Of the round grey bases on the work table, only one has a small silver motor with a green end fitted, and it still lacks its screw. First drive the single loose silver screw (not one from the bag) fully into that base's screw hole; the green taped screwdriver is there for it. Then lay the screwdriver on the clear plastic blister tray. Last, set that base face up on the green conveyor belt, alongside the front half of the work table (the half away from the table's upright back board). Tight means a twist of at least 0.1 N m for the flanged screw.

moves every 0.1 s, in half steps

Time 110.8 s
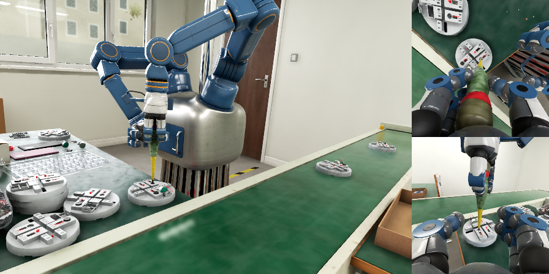C514 R461559463533500406406500467048t500464616i515534618m485534618e400500541 L469549439498600499491501600016t500522614i516480617m480485615e534460465

L502514501501554498500
L504514501502528499500
Li490515492m513507496
hold
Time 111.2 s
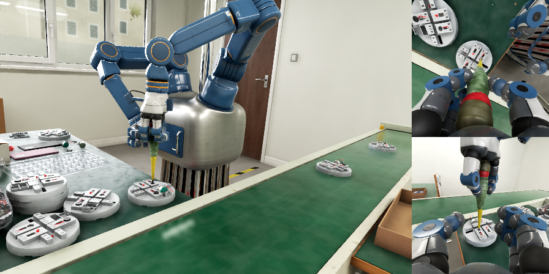C514 R461559463533500406406500467048t500464616i515534618m485534618e400500541 L469549439498600499514501599016t500522614i515480617m480486615e535461465

hold
Li489515491m514507495
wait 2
L502514499499514498500t500489495m516506495
L502512499499534498500
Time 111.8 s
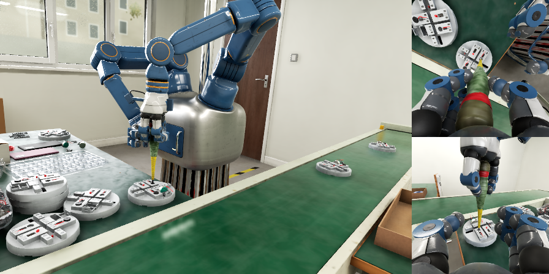C514 R461559463533500406406500467048t500464616i515534618m485534618e400500541 L469549439498600499518501598016t500522614i515480616m480486615e535462465

L502512501501548498500
L504514501499552498500
L504514499499542498500
L502514499499522498500i488516491m518506495
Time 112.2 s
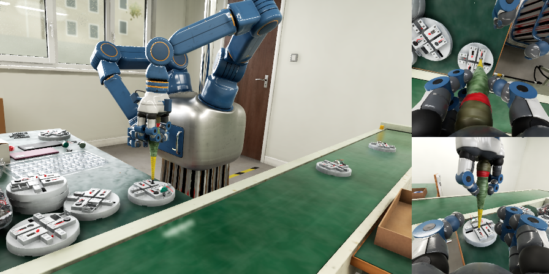C514 R461559463533500406406500467048t500464616i515534618m485534618e400500541 L469549439499600499548502588016t500522614i514479617m479486614e536463464

L502514499
hold
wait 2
L504514499502504499500m519506495
hold
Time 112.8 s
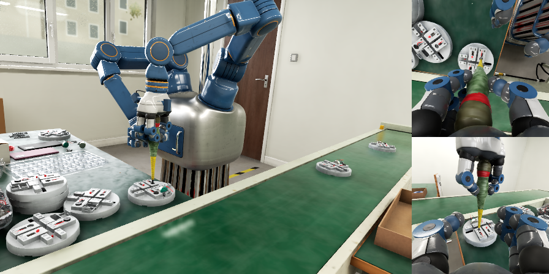C514 R461559463533500406406500467048t500464616i515534618m485534618e400500541 L469549439498600499550502587016t500521614i514479617m479486614e536463464

hold
L502514501
hold
L499500498500500500500
L502500499
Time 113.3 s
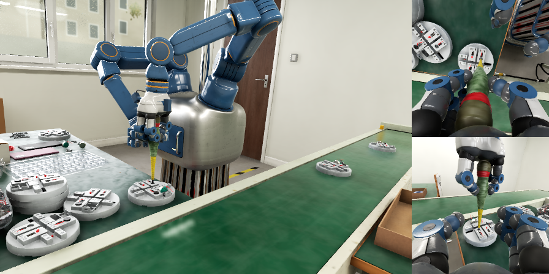C514 R461559463533500406406500467048t500464616i515534618m485534618e400500541 L469549439498600500550501587017t500522614i515480617m480485615e536463464

L502500501499504498500
L503490503t500491496i487514491
L502482501501502498500t500492496i487512492m515506495
L502478499t500494497i488510494m513504496
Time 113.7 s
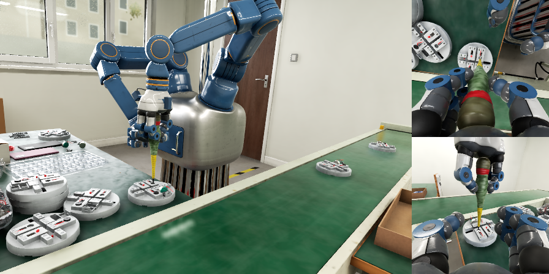C514 R461559462533500406406500467048t500464616i515534618m485534618e400500541 L469547439499600500551500586017t500522614i517481616m482485615e536462465

L500480500501494498500
L500488500501458498500
L500496500500420500500
L501500502500402500500t500493497m513505497
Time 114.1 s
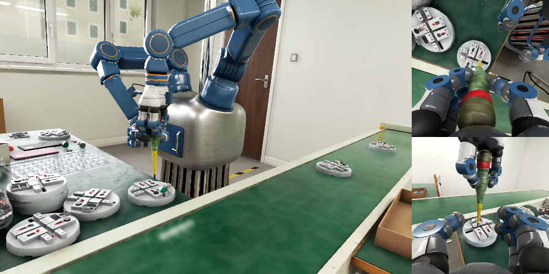C514 R461559462533500406406500467048t500464616i515534618m485534618e400500541 L469545439500600501522499598017t500522614i517481616m482484615e535459466

L501498502500400500500t500491496i487512493m514507496
L500498500500400500500t500489495i487513492m514508495
L500498500500400500500i486514491m514508494
L502500499500400500500
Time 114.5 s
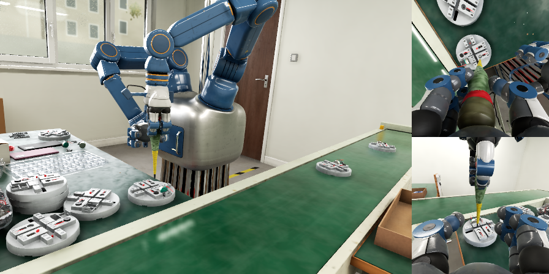C514 R461559462533500406406500467048t500464616i515534618m485534618e400500541 L469545439500600501448499586017t500522614i517481617m482485615e532455468

L501500502500400500500
L501498502500400500500
L501498502500400500500
L500498500500400500500i485514491m515508494
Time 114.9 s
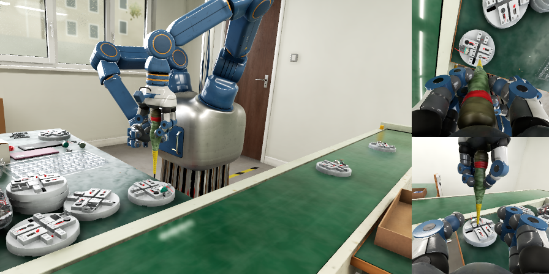C514 R461559462533500406406500467048t500464616i515534618m485534618e400500541 L469545439499600501403499526017t500522614i517481616m482485615e529451470

L500500500500400500500
L500498500499400498500
L501498502499400498500
L501498502500400500500
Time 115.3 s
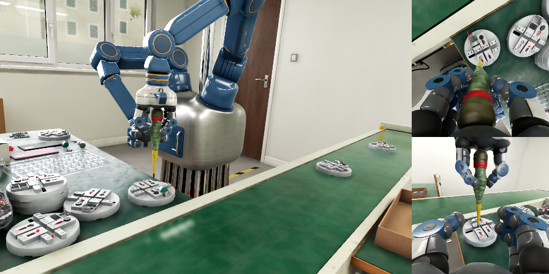C514 R461559462533500406406500467048t500464616i515534618m485534618e400500541 L469545439500600500412500452017t500522614i517481617m482485615e525448473

L501500502500400500500
L500498500500400500500m516508494
L500498500500400500500
L502498499500400500500
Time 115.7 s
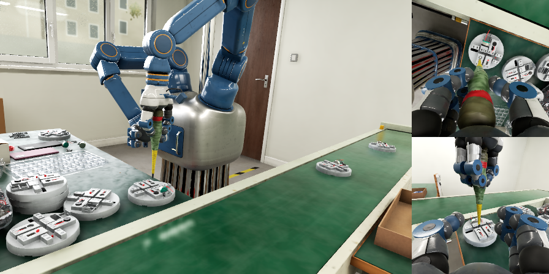C514 R461559462533500406406500467048t500464616i515534618m485534618e400500541 L469545439500600500470500405017t500522614i517481617m482485615e521445475

L502500499500406500500
L501500502500442500500
L501498502500480500500
L500498500t500491495i486512492m515507494
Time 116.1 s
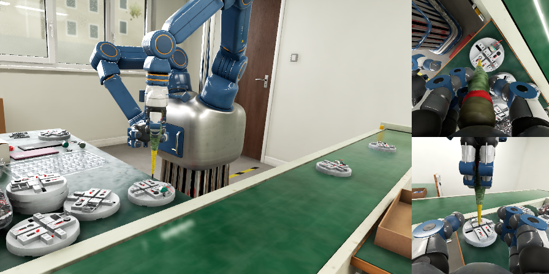C514 R461559462533500406406500467048t500464616i515534618m485534618e400500541 L469545439500600500515500401017t500522614i517481617m482485615e519443476

Lt500494497i488509494m513505496
hold
hold
Lm513504497
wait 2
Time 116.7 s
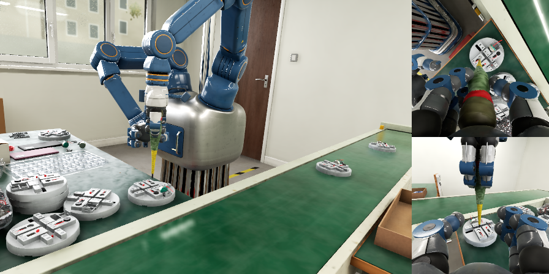C514 R461559462533500406406500467048t500464616i515534618m485534618e400500541 L469545439500600500515500401017t500523614i517481616m482485615e519443476

R501496489503498503500
R505494475506494506500
R510492457509486510500
R513492446510482512500
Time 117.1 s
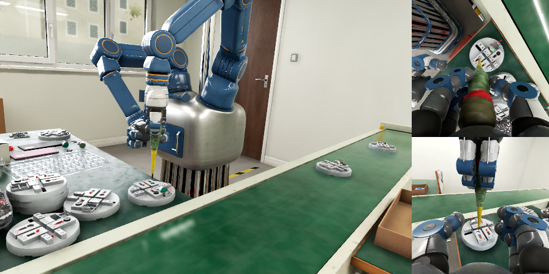C514 R462558457538505408408497461048t500464616i515534618m485534618e402496539 L469545439500600500515500401017t500523614i517481616m482485615e519443476

R516490443510486512500
R518494449507492508500
R518496457503496503500
R517498466
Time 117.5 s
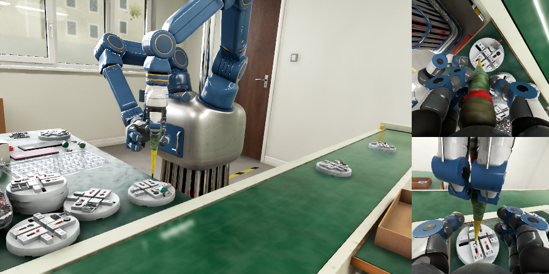C514 R465557445545512411411494454048t500464616i515534618m485534618e407493534 L469545439500600500515500401017t500523614i517481616m482485615e519443476

R513498475
R510500484
hold
hold
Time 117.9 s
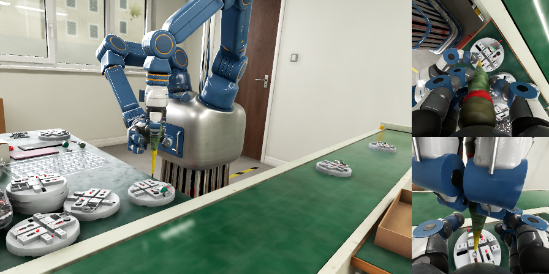C514 R467557441545512411411494454048t500464616i515534618m485534618e410494532 L469545439500600500515500401017t500523614i517481616m482485615e519443476

Rt500503500i500497500m500496500
Rt500505500i500494500m500494500
hold
Rt500505500i500494500m500494500
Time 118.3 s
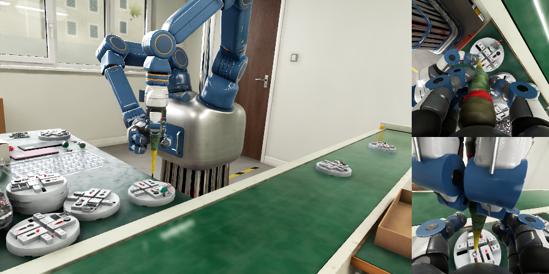C514 R467557441545512411411494454039t500468616i515530618m485530618e410494532 L469545439500600500515500401017t500523614i517481616m482485615e519443476

Rt500505500i500494500m500494500
Rt500505500i500494500m500494500
Rt500505500i500494499m500494499
Rt500505500i500494499m500494499
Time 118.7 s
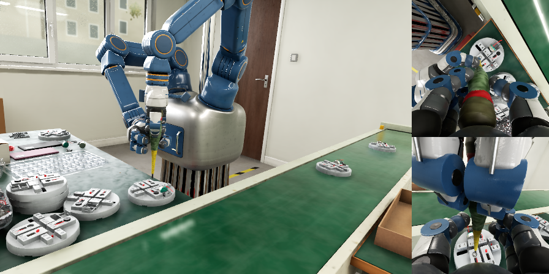C514 R467557442545512411411494454028t500473616i515524618m485524618e410494532 L469545439500600500515500401017t500523614i517481616m482485615e519443476

Rt500505500i500494500m500494500
Rt500505500i500495500m500495500
Rt500499500i500495500m500495500
Rt500499500i500500499m500494500
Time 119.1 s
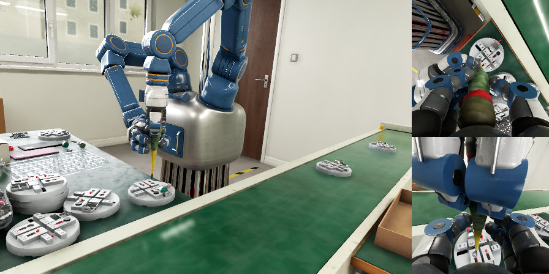C514 R467557442545512411411494454021t500475616i515520618m485518618e410494532 L469545439500600500515500401017t500523614i517481616m482485615e519443476

Rm500494500
Rm500493501
Rm500493502
Rm500492500
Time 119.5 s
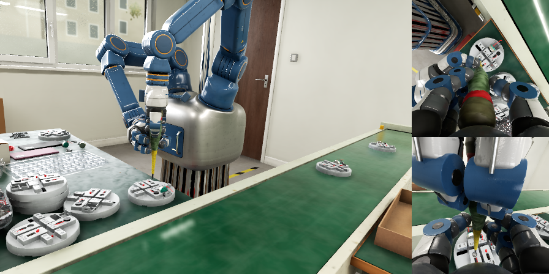C514 R467557442545512411411494454020t500475616i515521617m485514620e410494532 L469545439500600500515500401017t500523614i517481616m482485615e519443476

Rt500504498i500498499
Rt500510496i500494498m500492493
Rt500515493i500490496m500489491
Rt500516491i500490495m500487489
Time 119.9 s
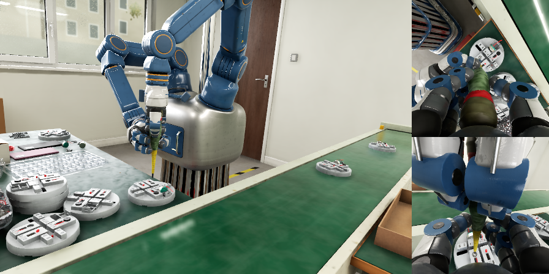C514 R467557441545512411411494454016t500477615i515519616m485512619e410494532 L469545439500600500515500401017t500523614i517481616m482485615e519443476

Rt500515491i500490494m500486489
R500498500t500515492i500489494m501484490 Lt501491497i486510494m513506496
Rt500514493 Lt501490495i486512493m513507495
Lt501488494i486513492m513508494
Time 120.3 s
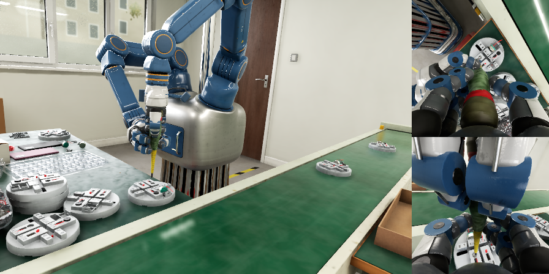C514 R467557441545512411411494455015t500478615i515519616m485512619e410494532 L469545439500600500515500401017t500523615i517481616m482485615e519443476

Lt501488494
Rt500516490i500487493m501481488 Lt501491496i490511494m509507496
Rt500519488i500485491m501479486 Lt500497499i498503499m502502499
Ri500484491 Lt500501500i500499500m500499500
Rm501479485 Lt500502500i500499500m501498500
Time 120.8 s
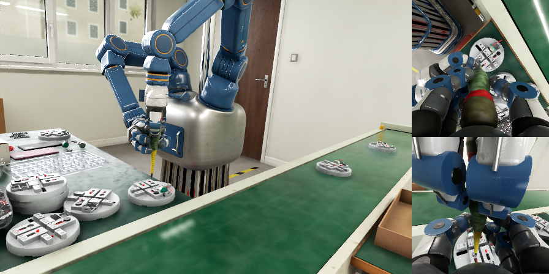C514 R467557441544512411411494455015t500478615i515519616m485512619e410494532 L469545439500600500515500401018t500523615i518481617m480485615e519443476

Lt500502500i499498500m501497500
Lt500502500i499498500m502497501
Lt500506500i499492500m502491501
Lt500513501i498485500m503482502
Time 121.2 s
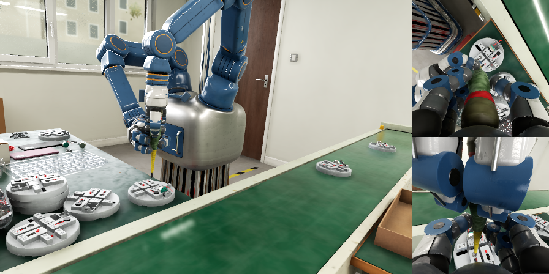C514 R467557441545512411411494454014t500478614i515519616m485512619e410494532 L469545439500600500515500401024t500526615i517478617m481481615e519443476

Lt500511500i498487500m503479501
Lt500506500i499491500m503487501
Lt500502500m502495500
hold
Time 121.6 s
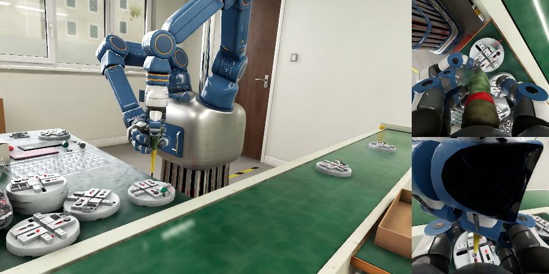C514 R467557441545512411411494454014t500479614i515519616m484512619e410494532 L469545439500600500515500401048t500536615i516466617m484465617e519443476

Rt500518490i500483490m501478484 L501494502t500504500i500496500m501497500
L501476502t500506500i500494500m500495500
L500452500
L500422500
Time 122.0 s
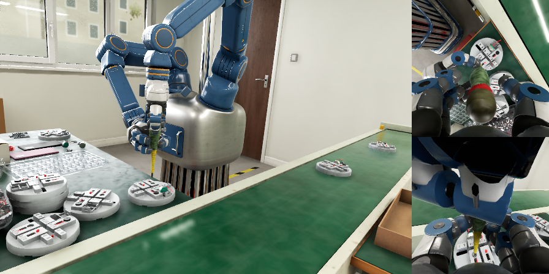C514 R467557441545512411411494454014t500479614i515519616m484512619e410494532 L469540439500600499515500401056t500540616i516462617m485462617e520441478

R501498502 L501404502
R495498512504500501500 L501416502
R487496527507500502500 L500440500t500503500i500497500m500497500
R475494547514500504500 L500470500t500508500i500491500m500491500
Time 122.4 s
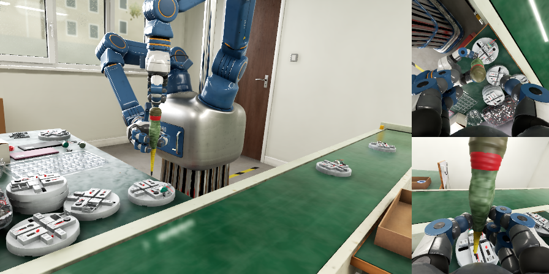C514 R466556444545515412411495454014t500479614i515519617m484512619e408492533 L469522439500600499515499401060t500542616i516460617m484460617e524435484

R465492563518500505500e471438534 Lt500514500i500486500m500486500
R459490571519498509500e472430540 L501498502t500517500i500482500m500482500
R456492570520496511500e475430543 Lt500517500i500484500m500483500
R456494555515492516500e477444542 Li500488500
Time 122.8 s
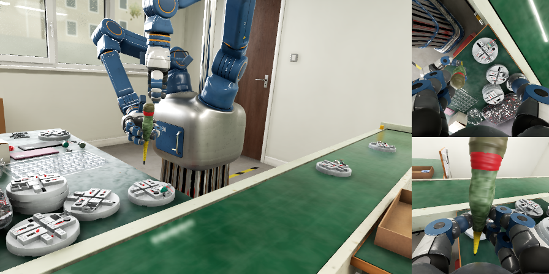C514 R457555459544530415412496453014t500479614i515519617m484512619e402478542 L469521439500600500515500401092t500558616i516444618m484444617e524435485

R458498540511486522500e480460537 Lm500493500
R459502523506480525500e484474530
R459504510502478527500t500517490i500483489m502477483e486486523
R460506506500478527500e486492521
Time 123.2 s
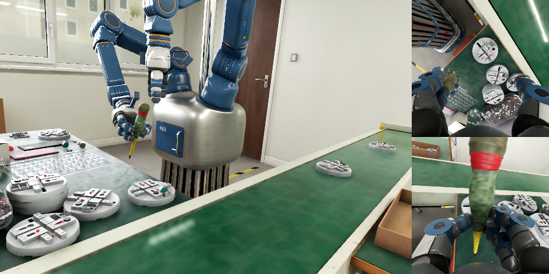C514 R448555465548543423421483441014t500479614i515519617m484512619e399471549 L469521439500600500515500401105t500564616i516437618m484437617e524435485

R460506506500478527500e489492518
R460506506500476527500
R460504506500476529500
R460504506499478530500
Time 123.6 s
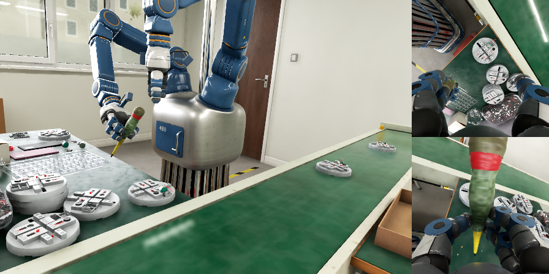C514 R440556466551552431435470430014t500479614i515519616m484512619e398468551 L469521439500600500515500401105t500564616i516437618m484437617e524435485

R462506505499478530500 L500500500
R462506507500478527500 L500508500498502501500
R462504507500476527500 L502518499498504499500
R462504505500476529500 L502530499498506499500
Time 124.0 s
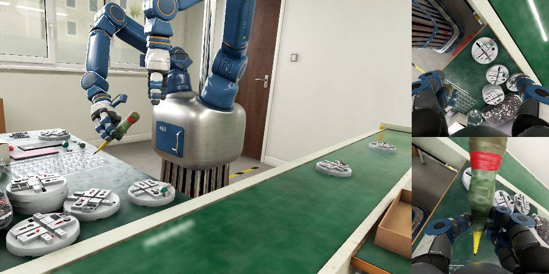C514 R431558467549564440459456420014t500479614i515519616m484512619e404463548 L469523439500600499513499401105t500564616i516437618m484437617e523435484

R462504505500478529500 L502542499498508501500
R462504505500478527500 L501556498496512501500
R462504505500478527500 L501566498496514499500
R462506505500478529500t500516491i500482489 L502568499496514499500
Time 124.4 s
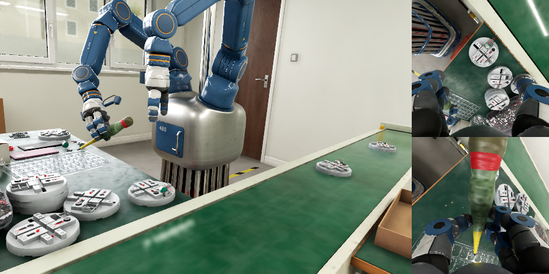C514 R422559468544574448484450415014t500479614i515519616m484512619e409459545 L469535439500600496505496400105t500564616i516437618m484437617e521439480

R462506505500478529500 L502568499494514502500
R462506505500476527500 L503570497494514502500
R462506507500476527500 L503570497496514499500
R462506507498478528500 L501570498496514499500
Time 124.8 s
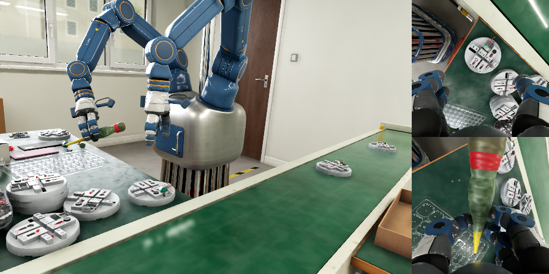C514 R413560470535582455510449415014t500479614i515519616m485512619e413458542 L470551438499600493494493400105t500564616i516437618m484437617e518445475

R462504505499478530500m502476482 L502568499494514502500
R462504505500478529500 L502568499494514502500
R462504505500478527500 L502566499494514500500
R462506505500478527500 L501558498496512499500
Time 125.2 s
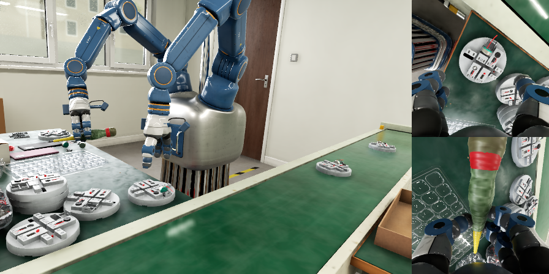C514 R405562471524588460536454419014t500479614i515519616m485512619e415458541 L470566438498599489483489402105t500564616i516437618m484437617e514453470

R461506508500478529500e521498487 L501548498496510501500
R462504507499478530500e524498484 L502534499496508501500
R464504505498478528500e523500485 L502522501
R462506507500478527500e517502487 L501510502500502500500
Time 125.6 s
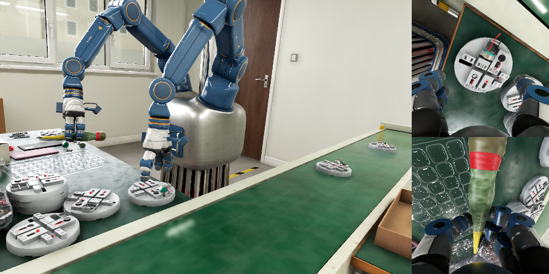C514 R396563472511592462558463427014t500479614i515519616m485512619e420458538 L470574437497599487478487403105t500564616i516437618m484437617e510457467

R461506508500478527500e512504490
R464508507502478527500
R470514505506482521500
R476522503515486514500e526528469 L500498500
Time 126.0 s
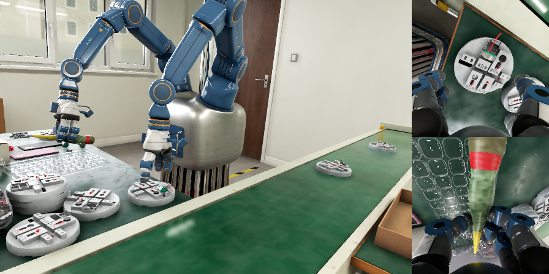C514 R388565473499594465575477438014t500479614i515519616m485512619e422460535 L470575437497599488477487403105t500564616i516437618m484437617e511458467

R484530503521490508500e535542458
R494532500523494501500e535552458
R498530501522496496500t500516492i500482488m502476481e525556465
R501518502513498496500
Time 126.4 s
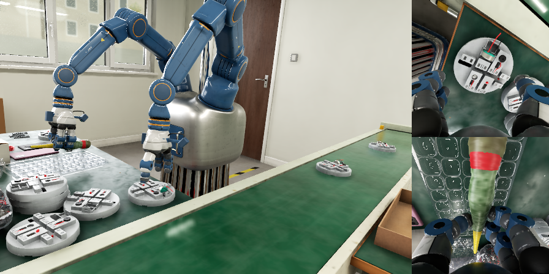C514 R386572473500598481579488440014t500478615i515519616m485512619e428470527 L470575437497599488477487403105t500564616i516437618m484437617e511458467

hold
hold
hold
R500506500504500501500
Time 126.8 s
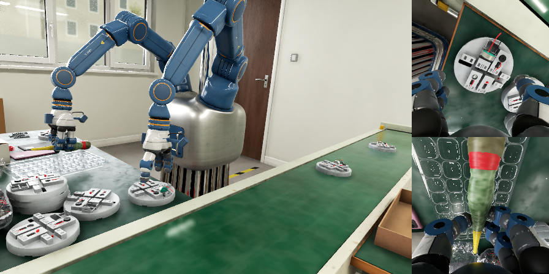C514 R386573473500598483579489439014t500478615i515519616m485511619e429472526 L470575437497599488477487403105t500564616i516437618m484437617e511458467

R500510500508500500500
R502508499
hold
hold
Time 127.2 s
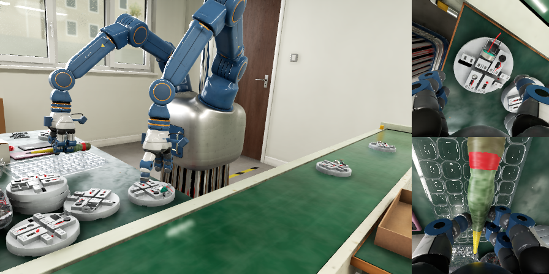C514 R386575473500599486579491439014t500478615i515518616m485511619e430475525 L470575437497599488477487403105t500564616i516437618m484437617e511458467

R501498502
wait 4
R500500500 L500504500
R500504500 L500510500
R500510500 L500518500
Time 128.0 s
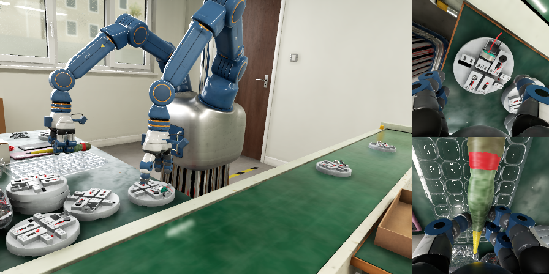C514 R386575473500599486579491439014t500478615i515518616m485511619e429475525 L470576437497599488477487403105t500564616i516437618m484437617e510459467

R500514500 L500522500
R500518500 L500524500
R501520502 L501526502
R501518502 L501524502
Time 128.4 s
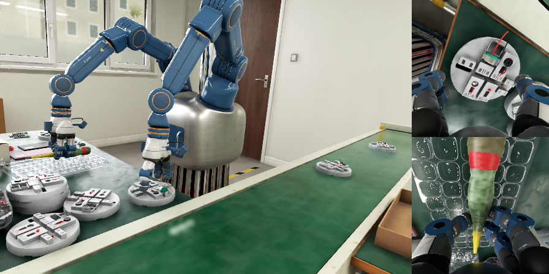C514 R386579473500599486579491439014t500478615i515518616m485511619e429478524 L470581437497599488477487403105t500564616i516437618m484437617e508462465

R500514500 L502518499
R500510500 L502514499
R500506500i499482488m503475481 L500508500
hold
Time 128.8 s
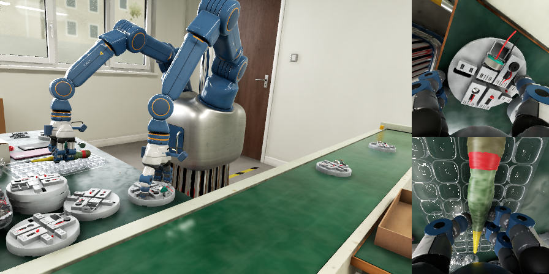C514 R386582473500599486579491439014t500478615i515518616m485511619e428480524 L470585437497599488477487403105t500564616i516437618m484437617e506465464

R501500502 L501500502
Rt500513494i500486492m502481486 Lt500497500i500502500m500503500
Rt500505498i500495497m501493496 Lt500495500i500505500m500505500
Rt500499500i500501500m500501498 Lt500495500
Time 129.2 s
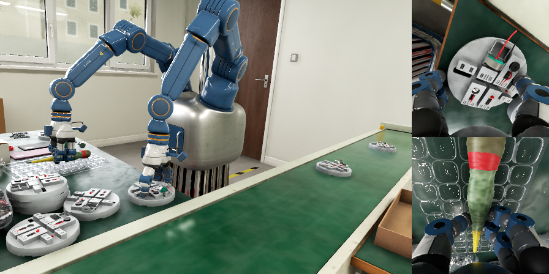C514 R386582473500599486579491439015t500477616i515518616m485511619e428480524 L470585437497599488477487403101t500563616i516439618m484439617e506465464

Rm500503499 Lt500501500i500504500m500505500
Rt500499500i500502500m500503499 Li500505500m500505500
Rt500498500i500502500m500502499 Li500505500m501500500
Rt500494500i500506500m500507499 Li500505500m500499500
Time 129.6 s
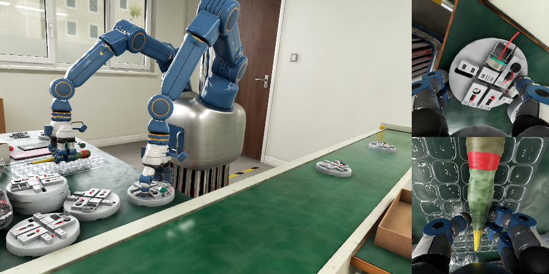C514 R386582473500599486579491439020t500475616i515521617m485515618e428480524 L470585437497599488477487403097t500563616i516444617m485443617e506465464

Rt500492500i500508501m500515500 Li500505500
Rt500495500i500506501m500513500 Lt500494501i500503500m500505500
Rt500499500 Lt500483502i500511501m500514501
Ri500502500 Lt500473501i500518500m500522500
